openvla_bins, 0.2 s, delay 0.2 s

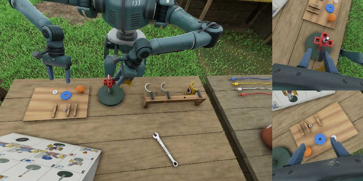R -376 -57 626, -16 86 48, -98 -20 2, 74. L -89 -52 626, -54 53 66, -18 -83 52, 36. Base. Camera 1462, 10 -54 -84

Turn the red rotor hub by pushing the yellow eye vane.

128 128 128 128 128 128 171 122 140 119 127 134 138 83 128 128 128
